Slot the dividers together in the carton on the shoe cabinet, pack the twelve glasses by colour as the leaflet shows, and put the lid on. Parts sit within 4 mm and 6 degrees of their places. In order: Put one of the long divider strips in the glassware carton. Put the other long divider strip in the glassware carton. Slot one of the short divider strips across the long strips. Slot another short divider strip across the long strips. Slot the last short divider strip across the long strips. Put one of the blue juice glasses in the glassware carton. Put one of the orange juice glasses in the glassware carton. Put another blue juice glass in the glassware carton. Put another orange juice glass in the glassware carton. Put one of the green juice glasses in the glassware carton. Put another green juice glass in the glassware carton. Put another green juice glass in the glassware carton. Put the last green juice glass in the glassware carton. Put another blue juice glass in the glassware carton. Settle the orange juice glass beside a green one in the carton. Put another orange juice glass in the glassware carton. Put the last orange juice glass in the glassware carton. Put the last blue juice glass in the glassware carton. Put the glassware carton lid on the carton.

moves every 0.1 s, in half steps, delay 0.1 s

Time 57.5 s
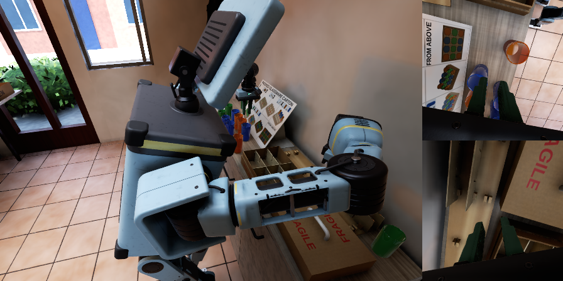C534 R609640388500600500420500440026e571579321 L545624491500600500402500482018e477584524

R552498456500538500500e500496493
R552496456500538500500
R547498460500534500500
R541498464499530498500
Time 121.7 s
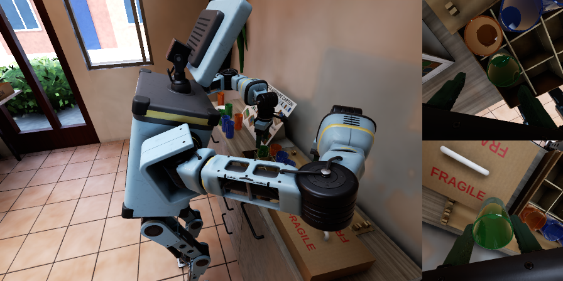C534 R588627382501600500420501560055e551576314 L558645458501600501443501418082e521587526

R422494579501496502500e514482532 L474498609e434496582
R429496568501496502500e514480535 L473498610e427496580
R439496558501496502500e514486535 L474498609e422502573
R457496542e510490527 L474498609e418504567
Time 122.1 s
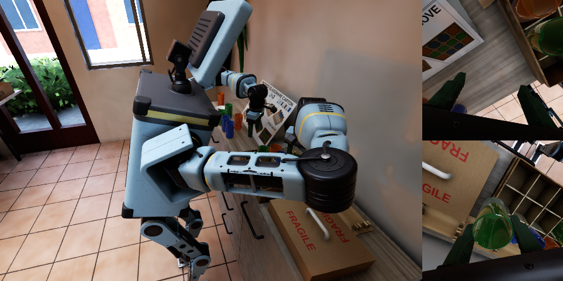C534 R573626397500600500418500558055e555573321 L552645482501600500443501418082e506587543

R475498526 L474496609e416504558
R488502511 L473498610e414506552
R495500504 L473498610e414506545
L474500609e418506537
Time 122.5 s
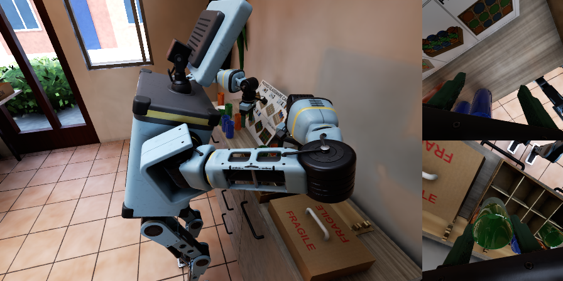C534 R569626400500600500418500557055e555572324 L546644506500600500443500418082e487588555

L474498609500500500500
L473498610
L474498609
L474498609
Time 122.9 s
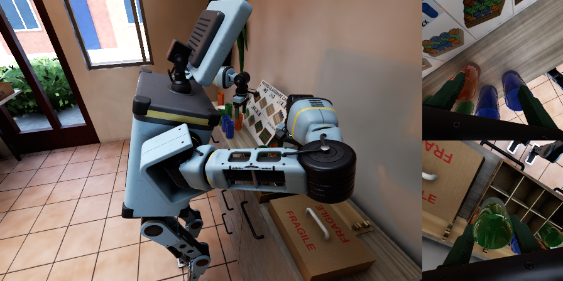C534 R569626400500600500418500557055e555572324 L541644530500600500443500418082e470590560

L476498611
L474498612
L473498610
L473498608
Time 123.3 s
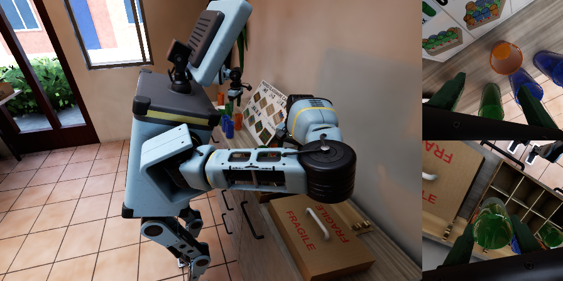C534 R569626400500600500418500557055e555572324 L535643554500600500443500418082e458591562

L475498606
L477498600
L479498588
L486498561
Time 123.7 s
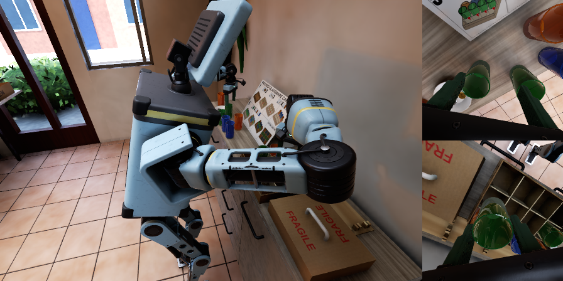C534 R569626400500600500418500557055e555572324 L530643575500600500443500418082e454592562

L492498539
L496500518
hold
hold
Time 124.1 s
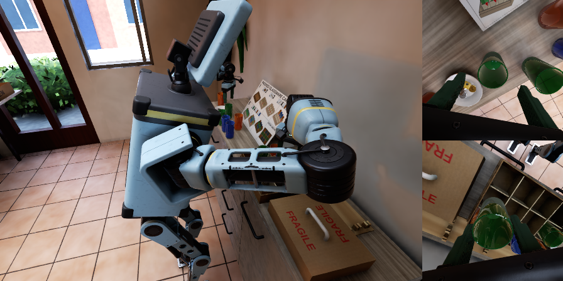C534 R569626400500600500418500557055e555572324 L528643581500600500443500418082e454592562

hold
hold
R497508500500498500500 L502510499
R493520498500496500500 L502524499
R496540498 L502546499
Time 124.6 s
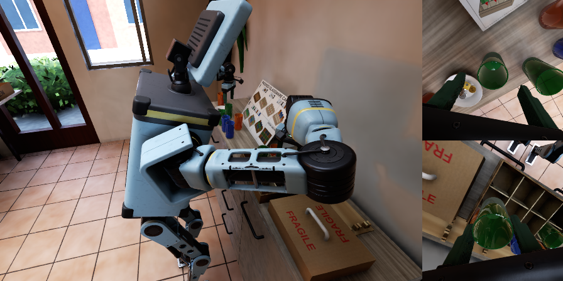C534 R568628400500600500417500556055e555573323 L529645580500600500443500418082e454592562

R499554498 L502558499
R500560500 L502550499
R500558500499500498500 L500534500499500498468
R499562498 L500518500
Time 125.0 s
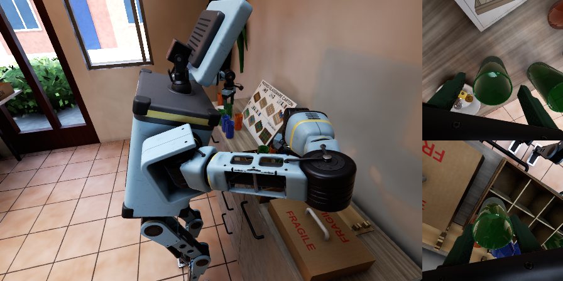C534 R568641400500600500417500556055e557579324 L529655580500600500443500418076e454594562

R499566498
R499556498e505522504 L500502500
R500538500e504512505 L500498500e500492500
R500520500 L500488500
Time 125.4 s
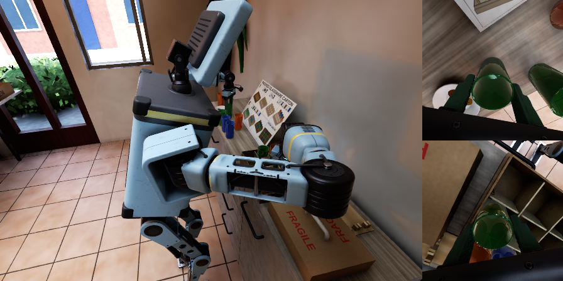C534 R568652400500600500417500556055e558584324 L529656580500600500443500418055e454594562

R500512500 L500470500500500500492
R499506498 L499446496
R499506498500500500515 L502420489
L505404474
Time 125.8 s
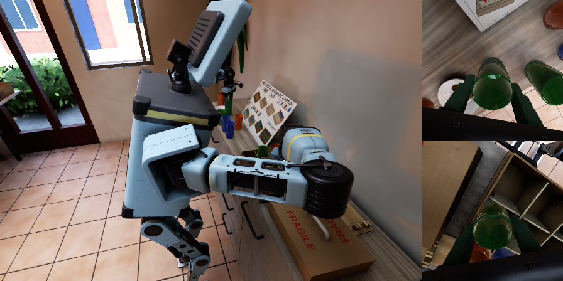C534 R568654400501600500417501556065e558585324 L529645579500600500443500418055e453592562

L510400457
L515412436
R500498500 L518430417
R500488500 L522454403
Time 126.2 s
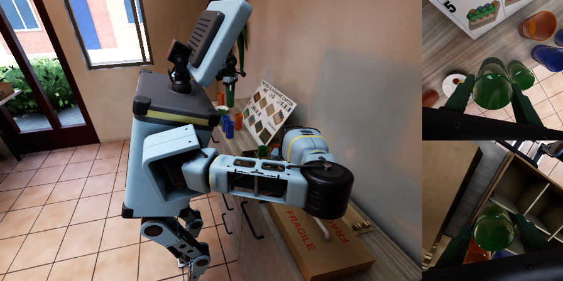C534 R568654400501600500417501556070e558585324 L532626566501600500443500418055e456589562

R500474500 L524472395e533482498
R500452497 L524488392e536482495
R502430493 L524496389500500500500e541486494
R506412481 L524500389
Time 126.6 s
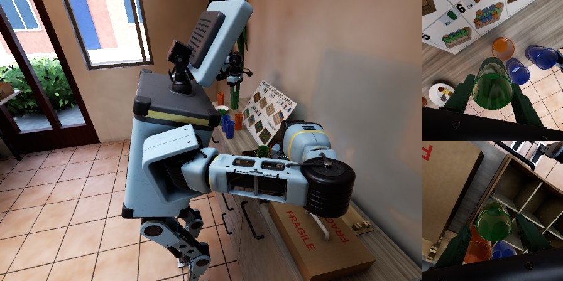C534 R568644400501600500417501556070e557581323 L537623543501600501443501418055e464585561

R508412464 L523502388
R513422440501500502500e466470448 L526500388
R517442420 L526502388
R521466404 L523502388
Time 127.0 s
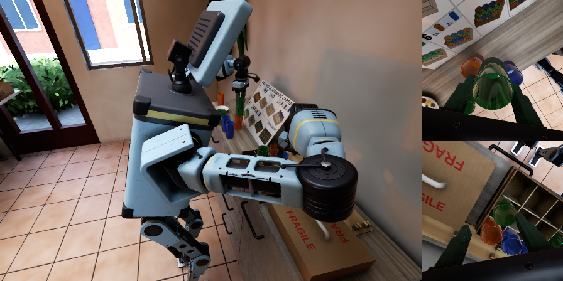C534 R571627387500600501417500556070e550575312 L543623519501600501443501418055e478583558

R522484399 L523502388e576482468
R522492396 L526500388e578476461
R522494399 L526500391500498500500
R519496406 L523502390
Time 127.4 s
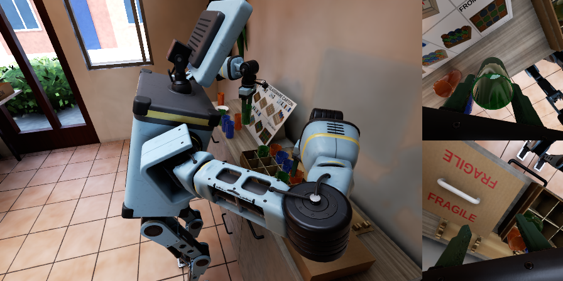C534 R576625365500600501417500556070e539579297 L548624494500600501444501417055e495579549

R517496422e458506461 L523500390
R511498444e472502476 L524502389
R508498467 L526502391
R502504483 L526504391
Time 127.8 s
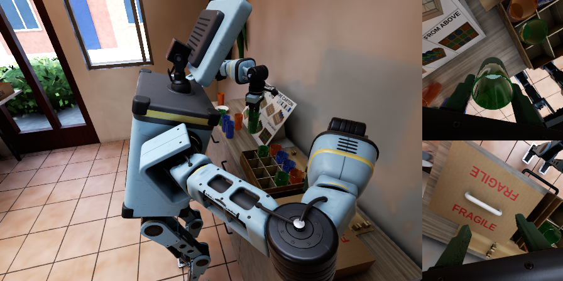C534 R579624353500600501417499556070e532581291 L553624470500600501444501417055e512576535

R502498496 L526496391
L524500389
R500500500 L523502390e550488410
L522502399
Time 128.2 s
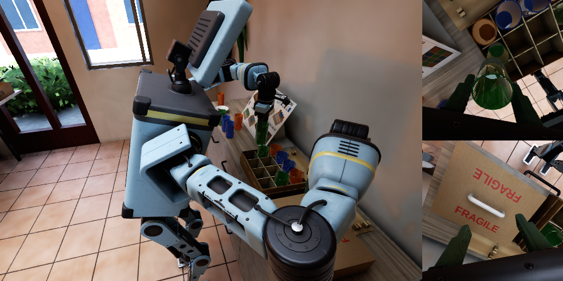C534 R579624352500600500417500556070e532581291 L559624446500600501444501417055e525574516

L520500413
L513500438
L507500462
L504500485
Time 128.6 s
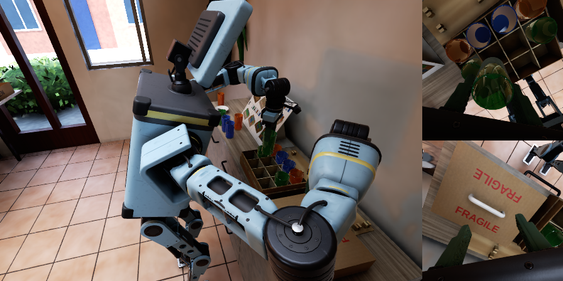C534 R579624352500600500417500556070e532581291 L562625432501600501444501417055e531573502

L502500496
hold
L500498500
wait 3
L500498503
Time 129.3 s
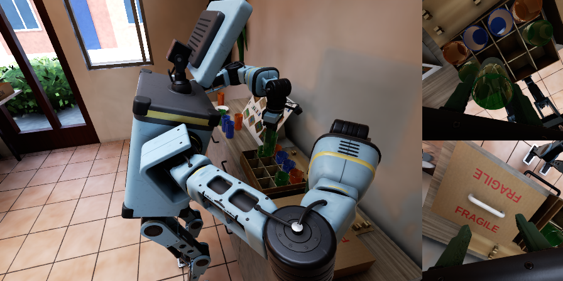C534 R579624352500600500417500556070e532581291 L562625431501600501444501417055e531573502

hold
hold
hold
L506508501
L510518503498502501500
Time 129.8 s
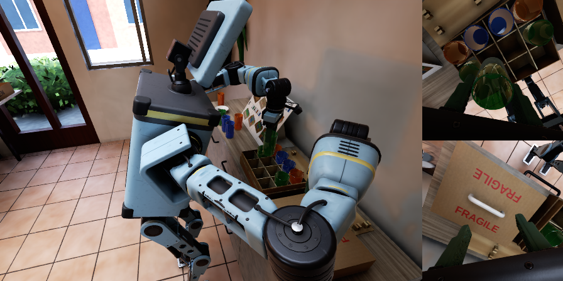C534 R579624352500600500417500556070e532581291 L562625432501600501444501417055e531574502

L510538503
L508552504
L504556502
L500548500
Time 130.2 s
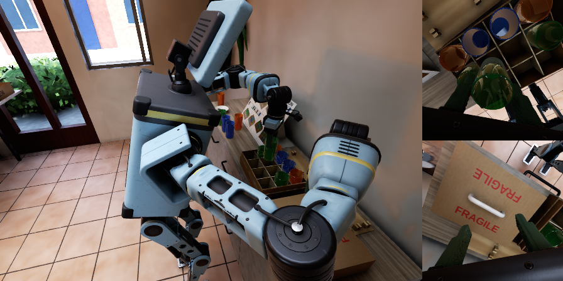C534 R579624352500600500417500556070e532581291 L564635432500600500443500418055e532579503

L500552500
L500558500
L500560500
L500556500
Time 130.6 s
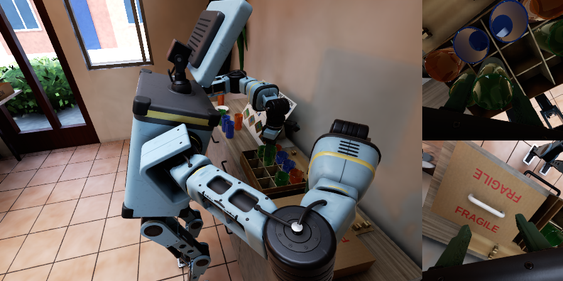C534 R579624352500600500417500556070e532581291 L564647432500600500443500418055e533586503

L500542500
L500528500
L500516500
L500512500
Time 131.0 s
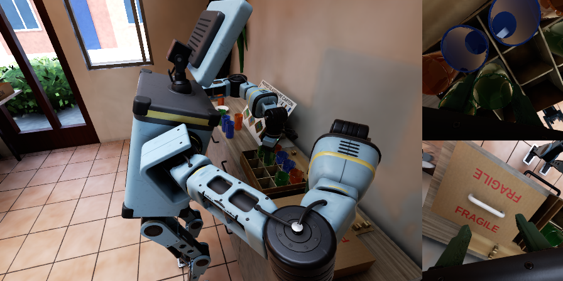C534 R579624352500600500417500556070e532581291 L564654432500600500443500418055e533590503

hold
L500500500500500500515
L500500500
hold
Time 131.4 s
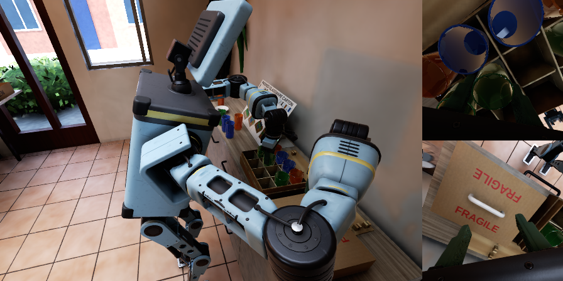C534 R579624352500600500417500556070e532581291 L564655432500600500443500418069e533590502

hold
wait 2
L500488500
L498474501
L496456508
